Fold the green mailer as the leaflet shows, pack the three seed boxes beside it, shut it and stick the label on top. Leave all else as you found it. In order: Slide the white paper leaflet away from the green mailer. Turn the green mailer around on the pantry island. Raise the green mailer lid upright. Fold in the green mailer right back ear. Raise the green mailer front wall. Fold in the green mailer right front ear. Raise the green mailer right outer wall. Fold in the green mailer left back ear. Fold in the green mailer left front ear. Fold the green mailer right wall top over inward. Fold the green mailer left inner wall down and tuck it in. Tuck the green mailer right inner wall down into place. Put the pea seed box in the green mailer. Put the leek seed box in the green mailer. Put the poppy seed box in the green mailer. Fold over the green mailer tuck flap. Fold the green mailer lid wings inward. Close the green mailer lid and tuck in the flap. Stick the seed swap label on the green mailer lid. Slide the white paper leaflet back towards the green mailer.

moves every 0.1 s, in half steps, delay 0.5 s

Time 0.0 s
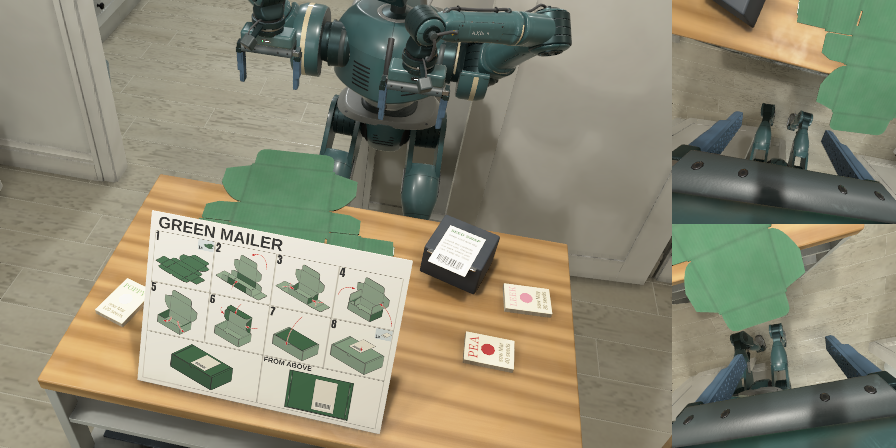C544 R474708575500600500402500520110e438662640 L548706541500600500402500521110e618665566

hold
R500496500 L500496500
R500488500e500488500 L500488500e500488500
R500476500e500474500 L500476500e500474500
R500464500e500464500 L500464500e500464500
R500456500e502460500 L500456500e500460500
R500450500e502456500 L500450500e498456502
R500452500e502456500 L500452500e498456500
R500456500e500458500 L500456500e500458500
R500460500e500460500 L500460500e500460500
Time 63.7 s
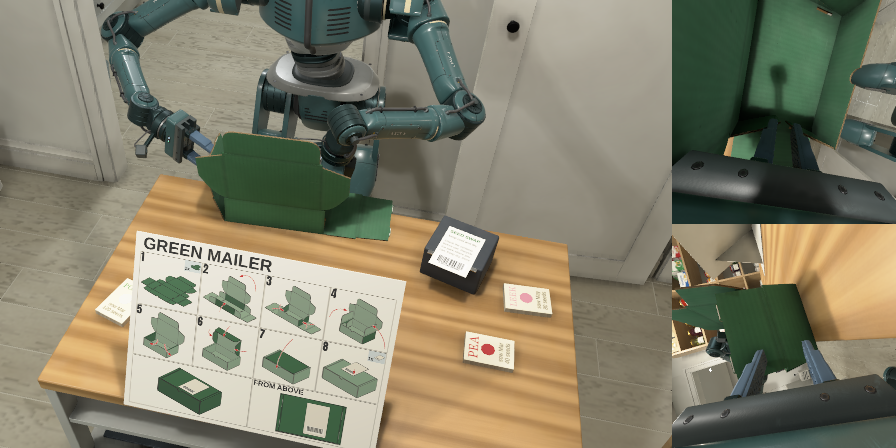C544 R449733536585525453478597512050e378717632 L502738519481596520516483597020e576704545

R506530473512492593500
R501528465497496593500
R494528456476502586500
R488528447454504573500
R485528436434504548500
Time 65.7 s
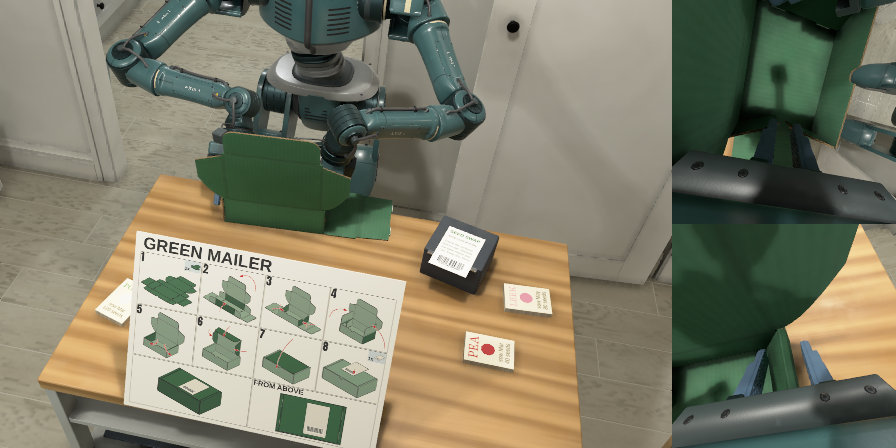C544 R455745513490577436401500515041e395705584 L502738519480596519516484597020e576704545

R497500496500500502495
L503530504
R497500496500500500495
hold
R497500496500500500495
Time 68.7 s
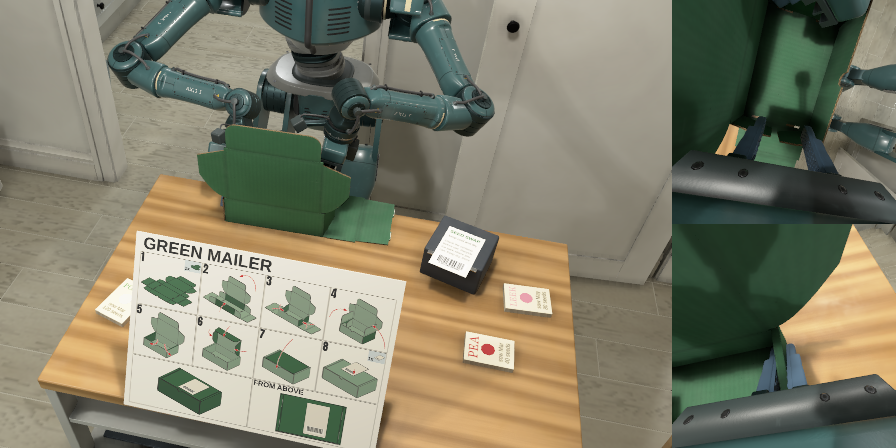C544 R454746513488575435402501519009e395707585 L502731520479598503515500599050e580702545

hold
L497502494
L497502492
hold
L499502492
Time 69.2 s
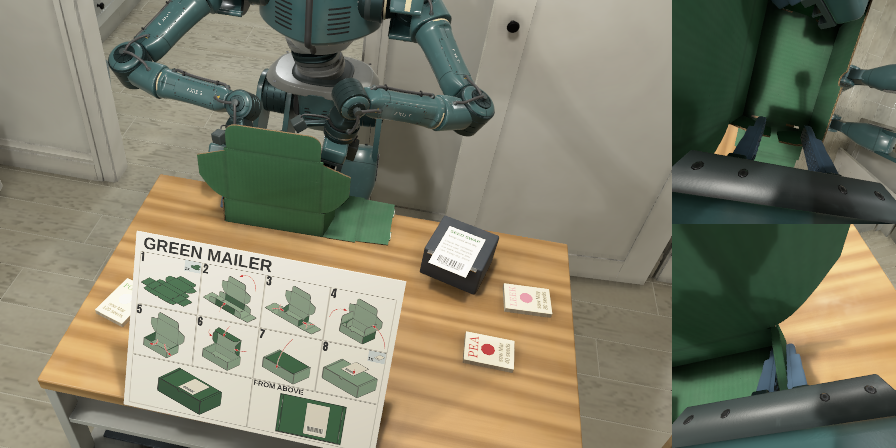C544 R454746513488575435402501520009e395707585 L502732520479598503515500599050e580702545

hold
R497556507506502501500
R497556507506502501505 L499504496500498500500
L512498514512476512500
L530492538531446530500
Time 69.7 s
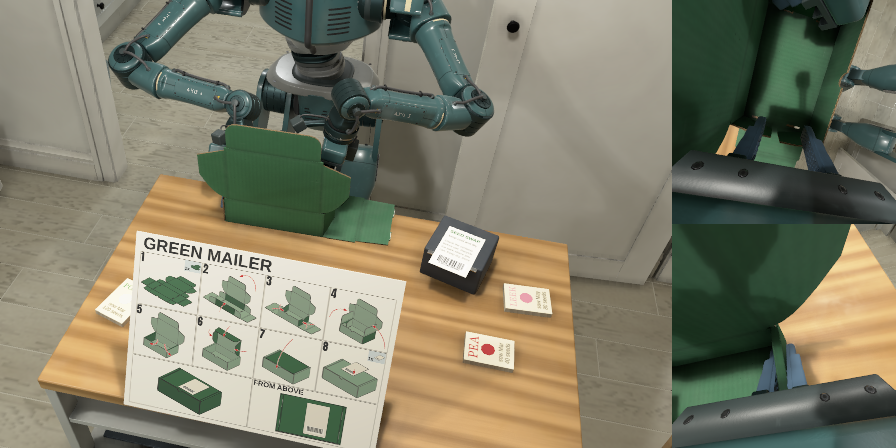C544 R454746514488575435402501520009e395707585 L502731519479598503515500599050e580702545

R494548503 L542494552539428543500
R494548503e503512506 L542502550537426547500e619528596
R494550501 L536516541536430549500e617516612
R494552501 L529526534534436550500
L528536528532438550500
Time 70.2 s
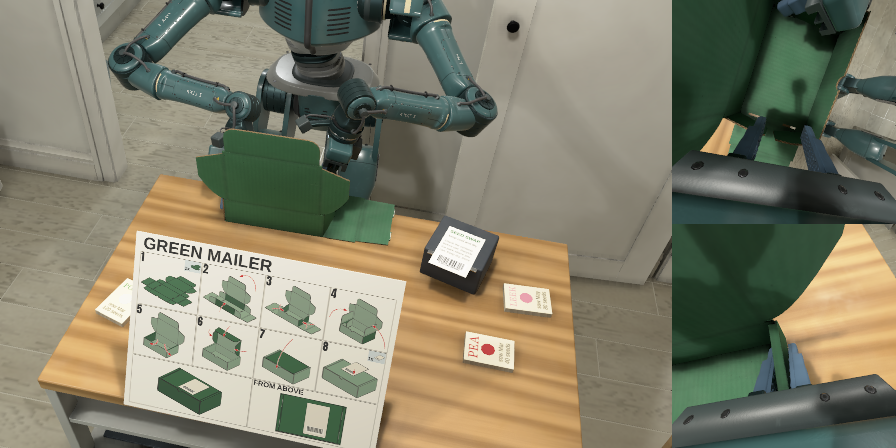C544 R454748514489578438402501520014e396707585 L505730524467594508496490599050e587705549

L527546520533438548500
L528550514535438545500
L529552506532442542500e542460569
L530552498530446538500
L531552491523452535500
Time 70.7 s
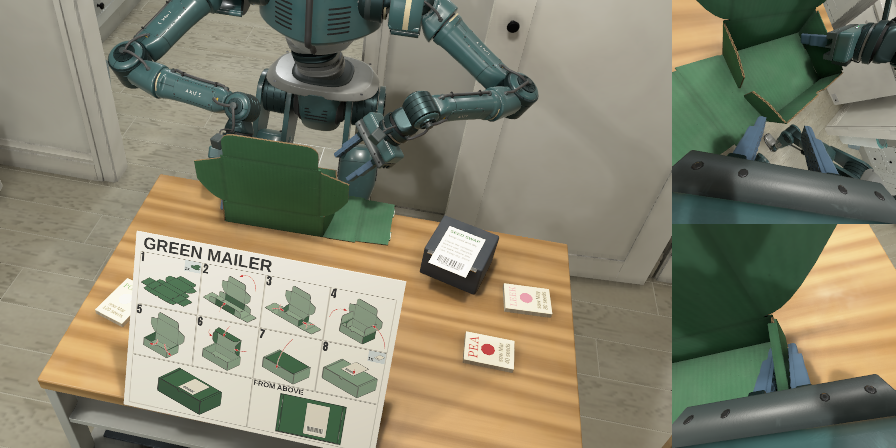C544 R455748514489579440402501520014e395706585 L516734535425566499452447570050e617708579

L533550489517460536500
L536550487514464538500
L538552486514466542500
L542556484513468549500
L544560481512468555500
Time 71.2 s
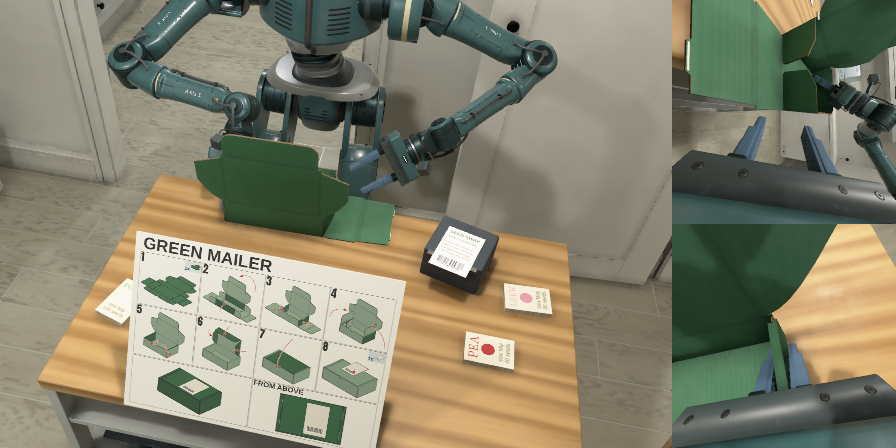C544 R455748514489579440402502519014e395706584 L524747537412538470455414523050e627703600

L532544487510476541500
L513520492505490520500
hold
hold
hold
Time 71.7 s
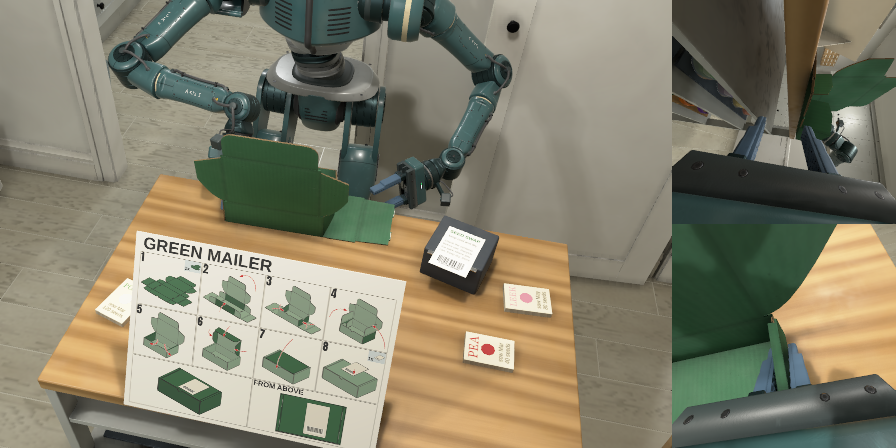C544 R455748514489579440402501519014e395706584 L536762534417506445492400502050e606732629

hold
L498504498
hold
hold
R494548501493502505496 L497502494
R494530501 L493502477500498500500
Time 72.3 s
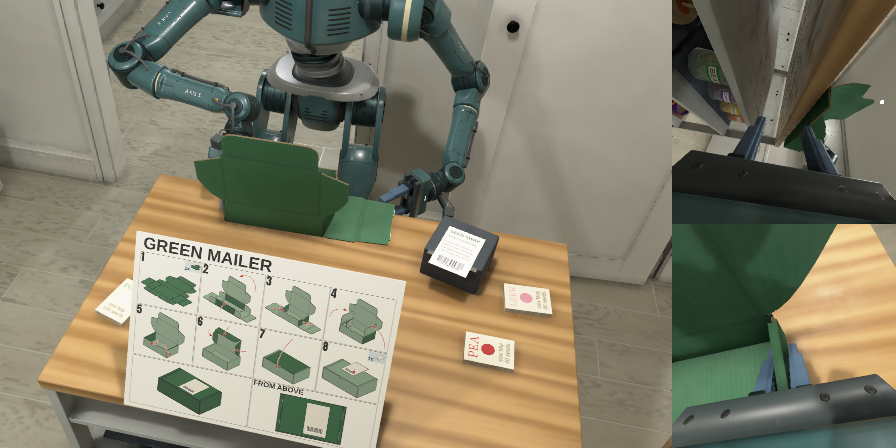C544 R455748514489579440402501519014e395706584 L538764533419499441501400500050e601735632

R492514501493500507497 L486502460500496500500e479520479
R492510499 L481500454e478522471
L478492461502500498500e491512465
R494514499492502503497 L484466476505504493500e528484470
L491438493506508489500e566452470
L486426504512512484500
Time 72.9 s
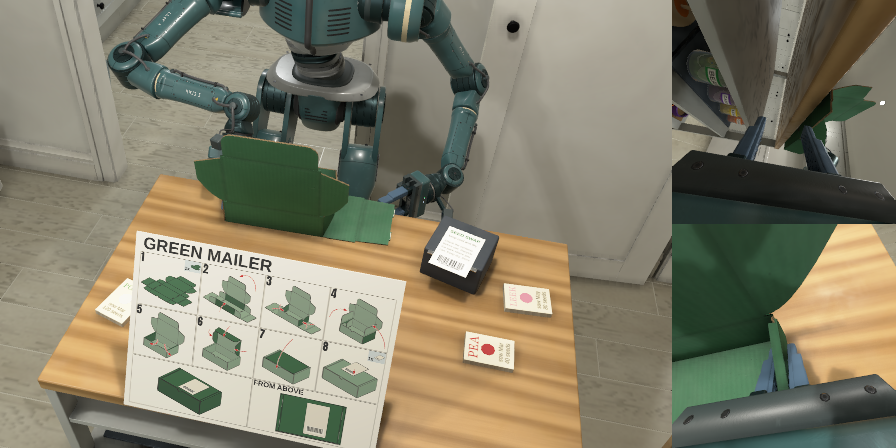C544 R455748514489580440402501519010e395706585 L536764529420499440501400500050e599738629

L477424507514516482500
L464428505510524484500
L456434502506532487500
R496516499 L451442495503540493500
L446452488503548495500
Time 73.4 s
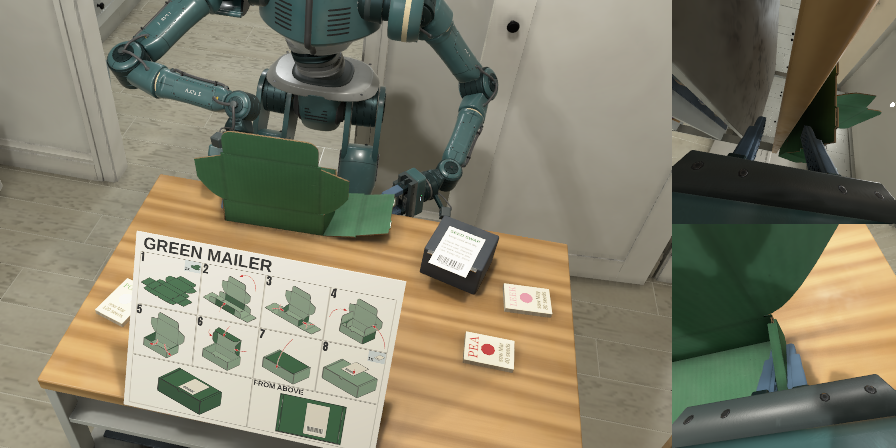C544 R454748515489578439402501519009e395706585 L532753524417509445493400495050e611730619

L441464486504550487500e463510402
L438476489502546475500e451510400
L443492494503538451500e445502397
L452504493501528427500e430500393
L466516487497520411500e419486389
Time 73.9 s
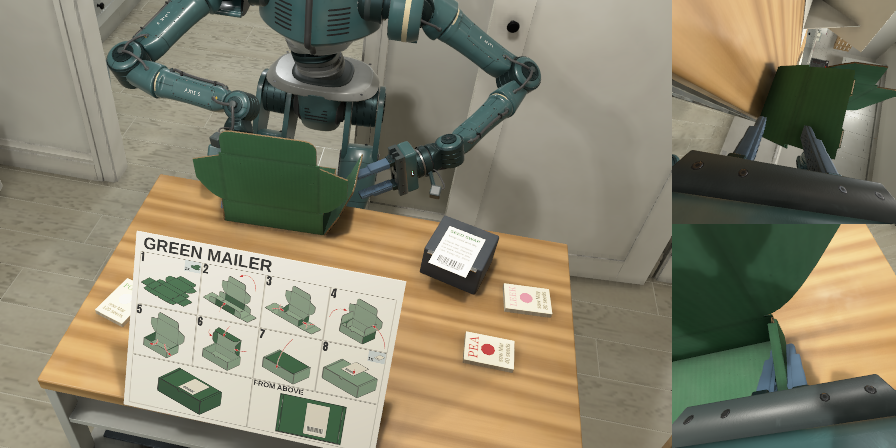C544 R454748515489578439402501520009e395706585 L520735524405521475480402494050e620714595

L477524483491514408500
L487526478481506410500
L490526471467502414500
L492524459451498428500
L492524447435496445500
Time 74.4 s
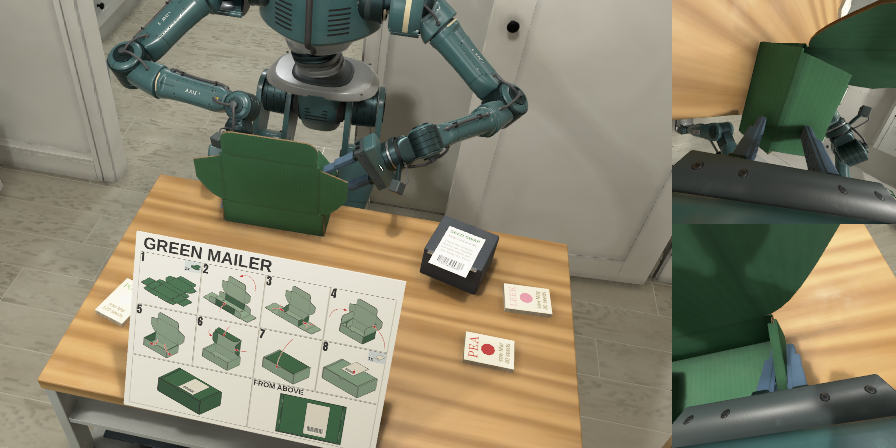C544 R454748515488579439402501520009e395706585 L506734523426567507433426506050e603714566

L495526436422494475500e480514499
L494526432415496502500
L497518454441500511500
L497508482477502505500
hold
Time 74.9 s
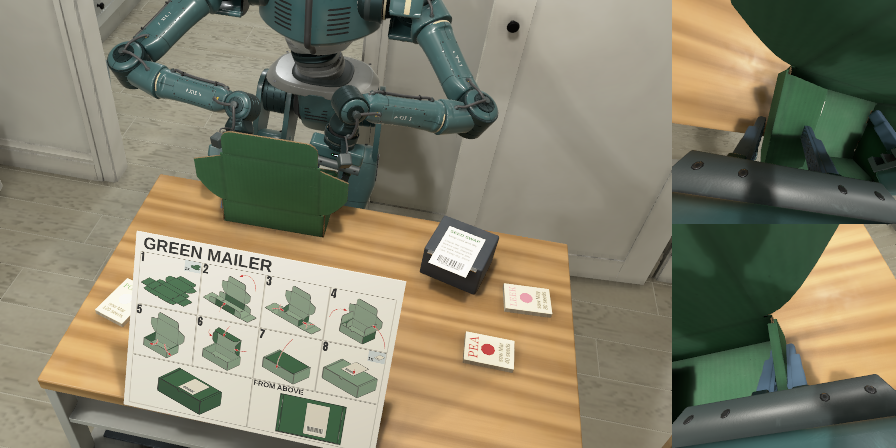C544 R454748515488579439402500520009e395706584 L503740514489596474402494520050e581705546

R498514498494498503500
L502504498500500500495
L504508497
L506512497500500498495
L506516497500500498495
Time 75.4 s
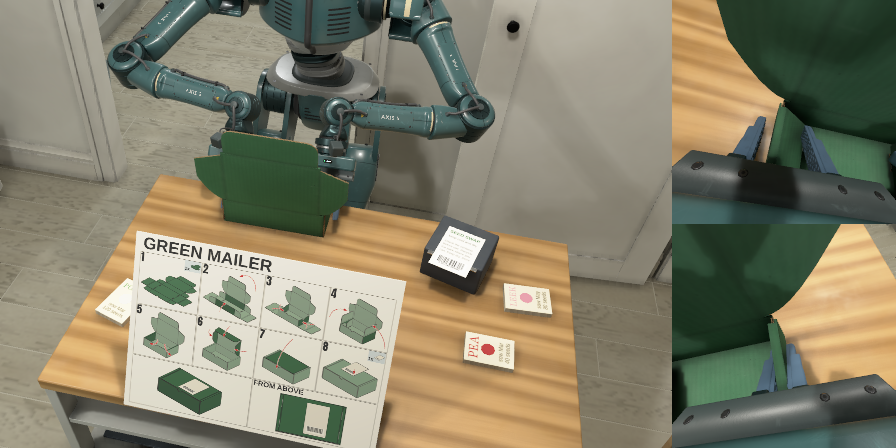C544 R454748515488579439402500520009e395706585 L502743504487577437402499520050e583710550

L506516499
L504512499502500500495
hold
L500500498500500500495
hold
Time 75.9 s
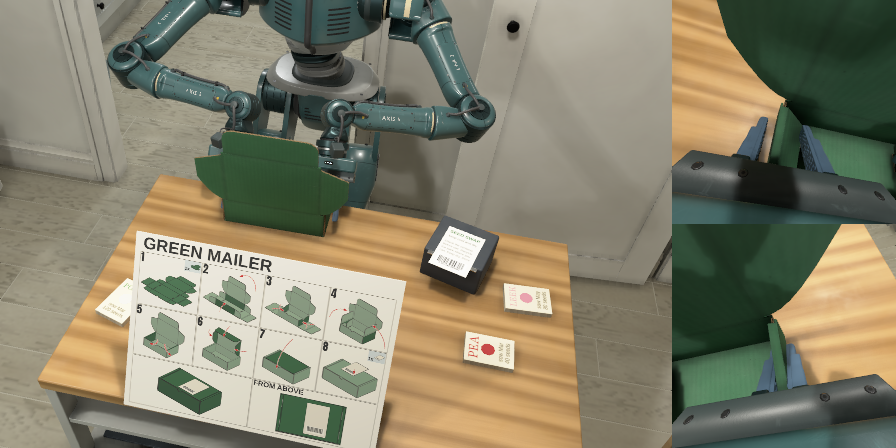C544 R454748514488579439402500520009e395706584 L502745504487576437402500520040e584710551

L502498498500500500495
L502498498
L502498498500500500495
hold
R494516499 L502500498500500498495
